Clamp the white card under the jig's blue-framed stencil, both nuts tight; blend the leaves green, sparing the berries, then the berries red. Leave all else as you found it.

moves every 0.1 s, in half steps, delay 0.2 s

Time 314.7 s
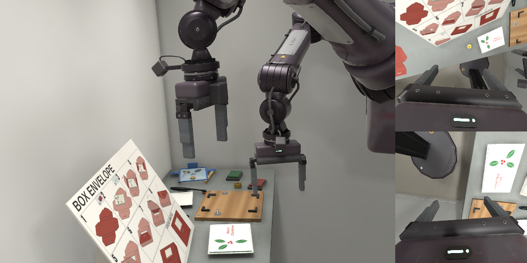C514 R546601496500600500400500500110e584496549 L502551435500600500554500584110e522476364

hold
hold
hold
R491502509501500504460
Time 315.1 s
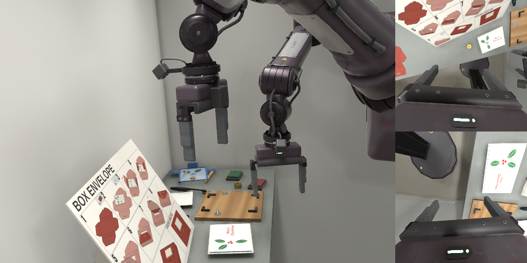C514 R546602496500600500400500500110e584497549 L502552436500600500554500584110e522477364

R477504524499500508460
R454506544499500516460
R431508564499500522500
R417510576500500526500e524510523
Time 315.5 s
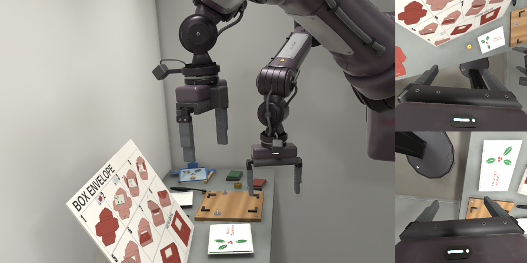C514 R542603499496600500400496500110e585498550 L502552435500600500554500584110e522477364

R408510581501500530463e524512523
R404510586501500532500e524518523
R404510586501500532500e519522519
R404508586499500533500e513532516
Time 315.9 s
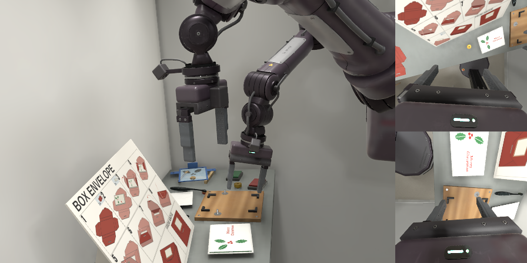C514 R520606518473596500404473500066e592501556 L502552436500600500554500584110e522478364

R404508586499500533500e508536513
R404506586499500535500e504542510
R406508584501500532500e501560508
R415514576501500530500e494560501
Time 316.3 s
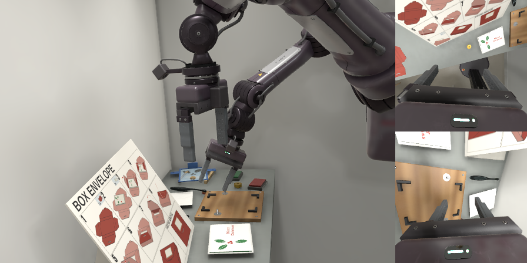C514 R501607535453589500411453500066e594506558 L502552436500600500554500584110e522478364

R429518564500500526500
R457518537501500516500
R483520511
R496514499499500504500
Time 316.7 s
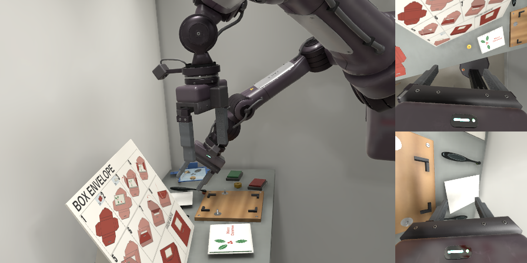C514 R484611551437578500422437500066e593517559 L502552436500600500554500584110e522477364

R502508498
R502502500
hold
R502500500
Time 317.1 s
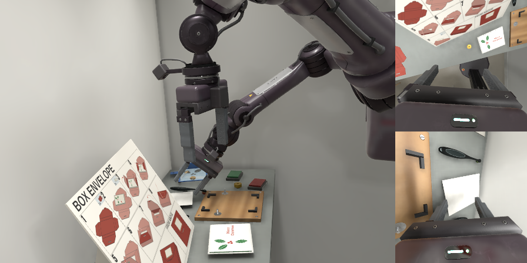C514 R482614552435576500424435500066e592521558 L502552436500600500554500584110e522477364

R502500500
hold
hold
hold
hold
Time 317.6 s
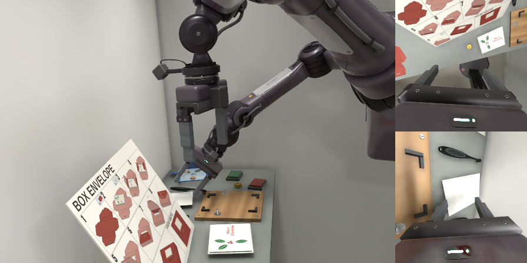C514 R482615552435576500424435500066e592521558 L502552436500600500554500584110e522477364

hold
R506496499
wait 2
R502498500
hold
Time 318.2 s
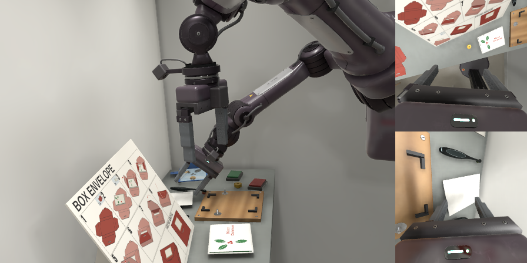C514 R482614551435576500424435500066e592521558 L502552436500600500554500584110e522477364

R502500500
R502508502500502500500
R502516502
R502522502
R500522500
R496512501502500502500
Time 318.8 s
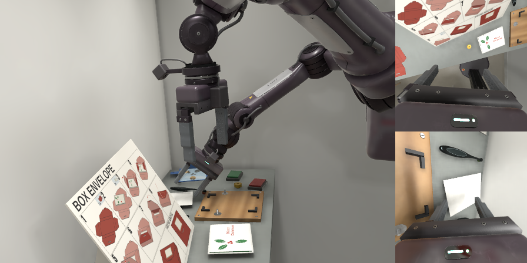C514 R482617552435576500424435501066e591523557 L502552436500600500554500584110e522477364

R492500499501500508500
R494488501499500522500
R500482500499500535500
R502480500501500544500
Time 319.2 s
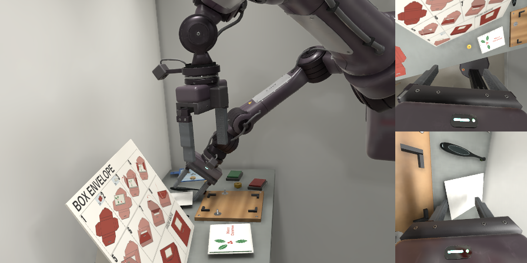C514 R481619552434575501425434500066e591525557 L502552436500600500554500584110e522477364

R500478500502500548500e530540509
R502484500500500536500
R502490500499500520500
R500494498500500512500
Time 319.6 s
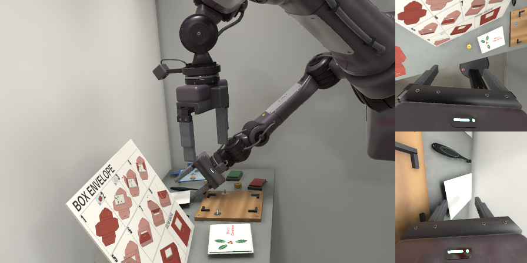C514 R480615552413549501451413500066e599533561 L502552436500600500554500584110e522478364

R502496500
R504496499501500504500
R502496500
hold
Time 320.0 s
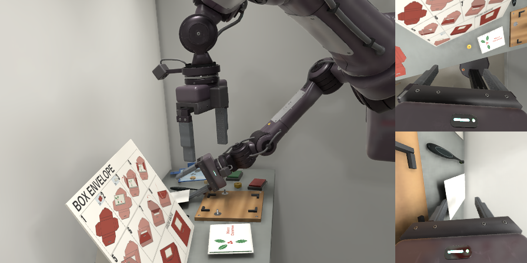C514 R480614552409542501458409500066e600535561 L502552436500600500554500584110e522478364

hold
hold
R502498500500500500460
R504498499500500500460
R504498499500500500460
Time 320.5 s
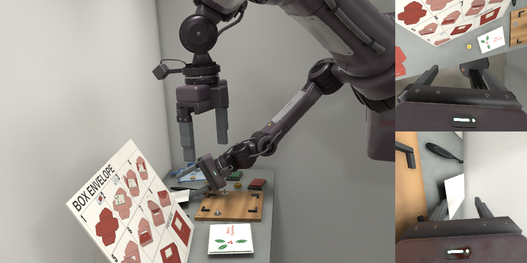C514 R480614552409541501459409500066e600535561 L502552436500600500554500584110e522478364

R502498500500500500460
R502498500500500500462
R502498500
hold
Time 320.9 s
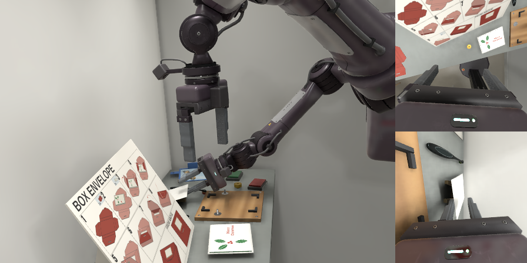C514 R480614552409541501459409500024e600535561 L502552436500600500554500584110e522478364

hold
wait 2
R502498500500500502497
hold
hold
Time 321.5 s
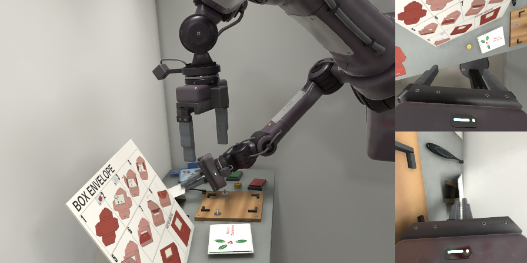C514 R480614552409541501459409500006e600535561 L502552436500600500554500584110e522478364

hold
hold
hold
hold
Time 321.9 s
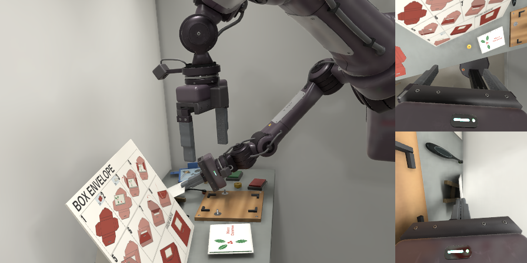C514 R480614552408540501460408500000e600535561 L502552436500600500554500584110e522478364

hold
R504486499
R504470499
R502446500
R502430498e512454514
R506416497500500498500
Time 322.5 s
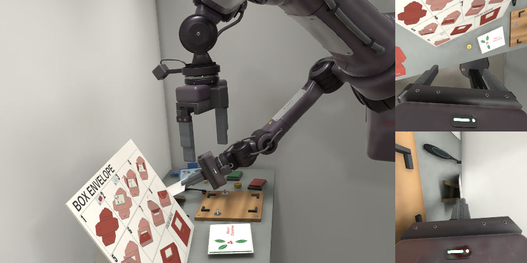C514 R480611552409540501460409500000e601533562 L502552436500600500554500584110e522478364

R519416493499502496500
R551438480500506488500
R586466466499510480500e552454520
R603488459499512478500e551462516 Le499494504
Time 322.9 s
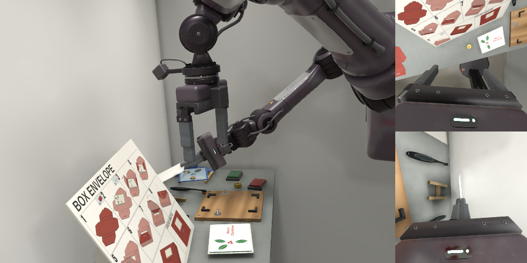C514 R482594551409542502458409501000e607522566 L502552436500600500554500584110e522478364

R609502456498514476500e548476511
R610508454498514474500e544482507
R607508457496514476500e537482504
R593520463497512478500
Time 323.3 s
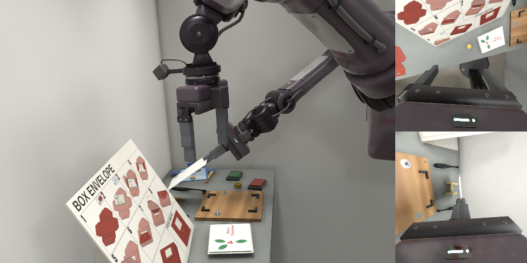C514 R506591542419558510442419507000e622513570 L502552436500600500554500584110e522478364

R572532470497510482500
R542536483498506490500
R517532493
R504518499
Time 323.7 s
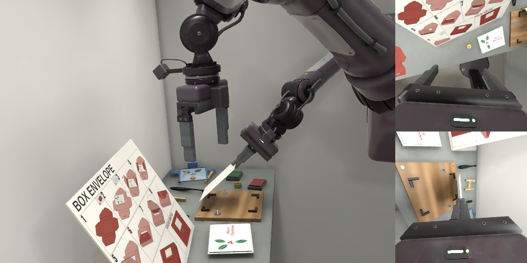C514 R522594535428568515433427513000e626512571 L502552436500600500554500584110e522478364

R502506500
hold
L504498497
hold
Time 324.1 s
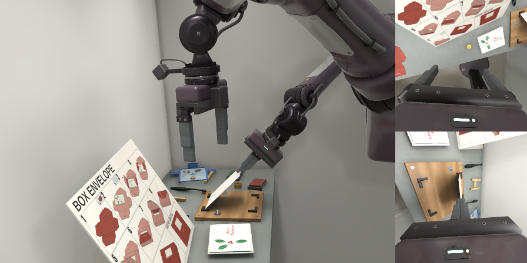C514 R524599534430569515432428514000e625514571 L502552436500600500554500584110e522478364

hold
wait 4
R500500502
R499502504500502498500
R499504504
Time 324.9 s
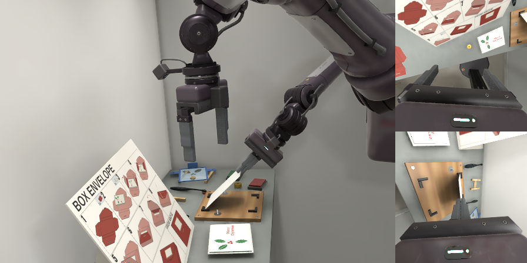C514 R524599534430569515432428514000e625514571 L502552436500600500554500584110e522478364

R499504504
R500502502
hold
hold
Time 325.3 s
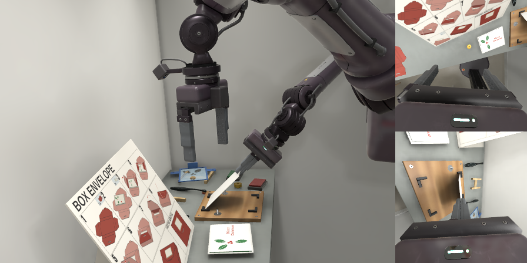C514 R524600535430570516431429515000e624515571 L502552436500600500554500584110e522478364

R502498500498500500514
hold
R502500500
hold
hold
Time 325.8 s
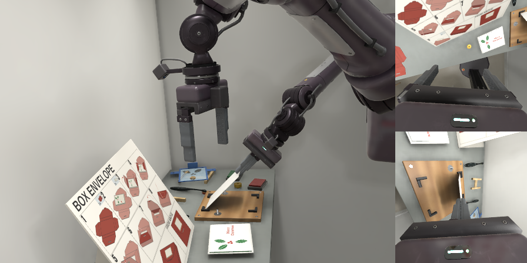C514 R524600535430570515431429515004e625515571 L502552436500600500554500584110e522478364

hold
R506502497
R509510494500500498500
R515518492499500494500
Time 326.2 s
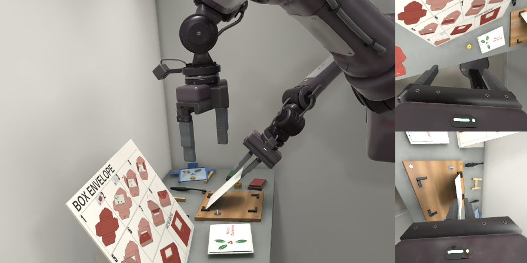C514 R524600535430570515431429515014e625515571 L502552436500600500554500584110e522478364

R519524493499500492500
R519526495499500492500
R519526495499500492500e488502502
R519528495499500492500e488502498
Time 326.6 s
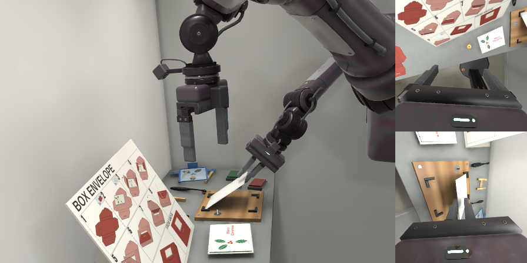C514 R527605534434573514428432516014e624516571 L502552436500600500554500584110e522478364

R519530495499500492500
R517530495499500492500
R514528498499500492500
R514530498497500492500
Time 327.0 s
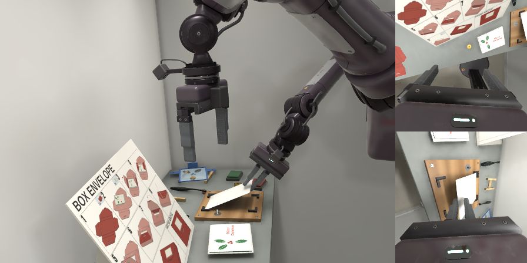C514 R531612533439578513424437517014e622518571 L502552436500600500554500584110e522477364

R512530496497500492500e495524497
R510526496499500494500e498526498
R508522499499500494500
R504514499
